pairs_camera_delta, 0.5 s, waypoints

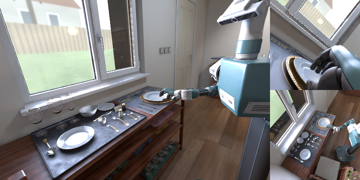R 231 62 1071, -36 55 75, -50 -80 34, 23, tips 15 28 124, 21 66 125, 4 65 125, -13 66 121, -28 68 109. Base. Camera 1245, -7 -95 -31

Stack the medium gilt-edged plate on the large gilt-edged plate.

position x=-150 y=+57 z=-129 rotation rx=+0.2 ry=-13.4 rz=-3.0 grip=-1 thumb thumb_x=+0 thumb_y=+0 thumb_z=+0 index index_x=+0 index_y=+1 index_z=+0 middle middle_x=+0 middle_y=+0 middle_z=+0 ring ring_x=+0 ring_y=+0 ring_z=+0 little little_x=+0 little_y=-1 little_z=+0 | base forward=+0 left=+0 turn_left=+0.0
